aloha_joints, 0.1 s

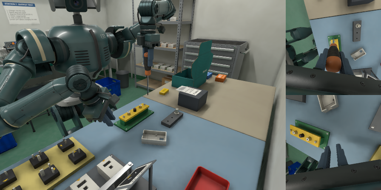R joints 44 46 -42 123 -98 93 35, 373 -127 81, -1 43 -90, 46 -80 -38, 17. L joints 132 39 -106 118 -57 85 143, 346 123 244, 0 -1 -100, 94 -34 1, 29. Torso joints 344. Base. Camera 775 -405 413, -59 68 -43, 76 65 -1
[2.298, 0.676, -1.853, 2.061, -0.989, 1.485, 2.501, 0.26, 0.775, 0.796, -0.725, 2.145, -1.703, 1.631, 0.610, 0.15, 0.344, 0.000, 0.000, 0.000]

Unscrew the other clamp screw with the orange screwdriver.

[2.347, 0.824, -1.863, 2.110, -0.979, 1.566, 2.428, 0.00, 0.860, 0.709, -0.814, 2.142, -1.749, 1.726, 0.598, 0.15, 0.343, 0.000, 0.000, 0.000]
